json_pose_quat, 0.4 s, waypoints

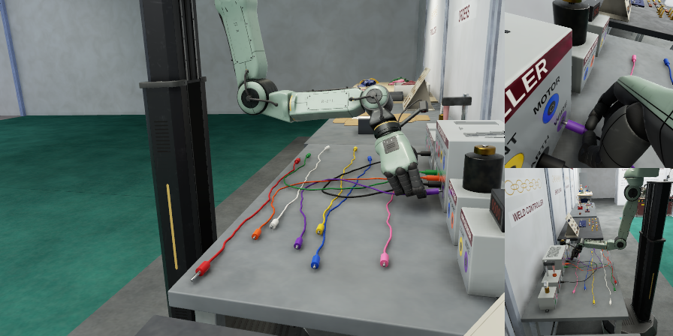R 575 -211 28, 43 7 -90, -12 -98 -13, 0, tips 21 45 129, 25 65 131, 8 53 80, -14 50 71. Base. Camera 410 -1217 364, -23 94 -25, 97 23 -5
{"arm": {"position": [0.575, -0.211, 0.028], "rotation": [0.051, -0.972, 0.071, -0.219], "gripper": 0.000, "thumb": [0.021, 0.045, 0.129], "index": [0.025, 0.065, 0.131], "middle": [0.008, 0.053, 0.080], "ring": [-0.014, 0.050, 0.071]}, "base": [0.000, 0.000, 0.000]}

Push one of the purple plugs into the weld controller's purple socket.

{"arm": {"position": [0.582, -0.212, 0.033], "rotation": [0.051, -0.972, 0.071, -0.220], "thumb": [0.023, 0.051, 0.126], "index": [0.026, 0.059, 0.128], "middle": [0.009, 0.053, 0.077], "ring": [-0.014, 0.051, 0.069]}}
